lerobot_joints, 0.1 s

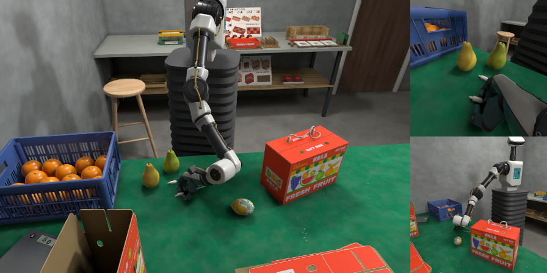R joints -8 47 43 48 -98 -152, -22 -634 -2, -42 -30 -85, -58 82 0, 9, tips 18 29 108, 18 64 108, 6 43 73, -10 41 63, -22 39 59. Torso joints 435. Base. Camera 187 -1394 781, -13 83 -55, 99 15 0
{"j1.pos": -8.2, "j2.pos": 46.6, "j3.pos": 42.6, "j4.pos": 47.9, "j5.pos": -97.8, "j6.pos": -152.0, "grip.pos": 10, "thumb_x.pos": 17.7, "thumb_y.pos": 29.0, "thumb_z.pos": 107.7, "index_x.pos": 17.6, "index_y.pos": 64.0, "index_z.pos": 108.2, "middle_x.pos": 6.1, "middle_y.pos": 42.9, "middle_z.pos": 73.4, "ring_x.pos": -9.6, "ring_y.pos": 40.5, "ring_z.pos": 63.3, "little_x.pos": -21.5, "little_y.pos": 39.0, "little_z.pos": 58.8, "t1.pos": 434.8, "forward.pos": 0.0, "left.pos": 0.0, "turn_left.pos": 0.0}

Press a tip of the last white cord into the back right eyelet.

{"j1.pos": -6.2, "j2.pos": 45.7, "j3.pos": 39.9, "j4.pos": 46.1, "j5.pos": -97.1, "j6.pos": -153.2, "grip.pos": 11, "thumb_x.pos": 17.7, "thumb_y.pos": 29.0, "thumb_z.pos": 106.7, "index_x.pos": 18.0, "index_y.pos": 63.6, "index_z.pos": 108.0, "middle_x.pos": 6.6, "middle_y.pos": 44.0, "middle_z.pos": 74.5, "ring_x.pos": -9.6, "ring_y.pos": 40.5, "ring_z.pos": 65.3, "little_x.pos": -21.2, "little_y.pos": 39.1, "little_z.pos": 58.8, "t1.pos": 434.8, "forward.pos": 0.0, "left.pos": 0.0, "turn_left.pos": 0.0}
